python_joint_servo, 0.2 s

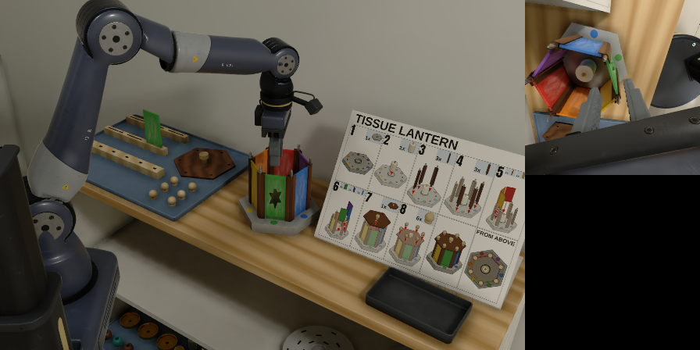R joints 66 33 70 0 77 36, 259 -454 195, 0 -1 -100, -98 21 0, 32. Torso joints 422. Base. Camera -862 -384 842, 85 -3 -53, -3 -100 1
arm.servo_j([1.156, 0.572, 1.214, -0.003, 1.349, 0.625])
arm.gripper.move(0.032)
torso.move(0.422)
base.move(0.000, 0.000, 0.000)

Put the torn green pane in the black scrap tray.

arm.servo_j([1.154, 0.587, 1.239, -0.004, 1.308, 0.627])
